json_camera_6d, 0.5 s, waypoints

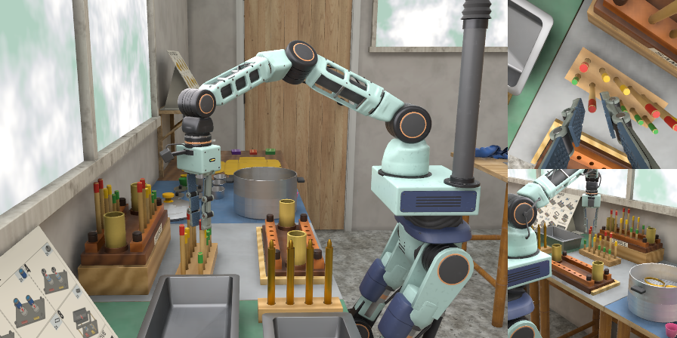R -130 121 1246, 1 98 21, -73 -14 67, 28. Base. Camera 541, 0 -98 -21
{"arm": {"position": [-0.130, 0.121, 1.246], "rotation": [-0.683, 0.160, -0.713, -0.730, -0.141, 0.668], "gripper": 0.028}, "base": [0.000, 0.000, 0.000]}

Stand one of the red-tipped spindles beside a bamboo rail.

{"arm": {"position": [-0.130, 0.120, 1.246], "rotation": [-0.683, 0.159, -0.713, -0.731, -0.140, 0.668], "gripper": 0.000}, "base": [0.000, 0.000, 0.000]}
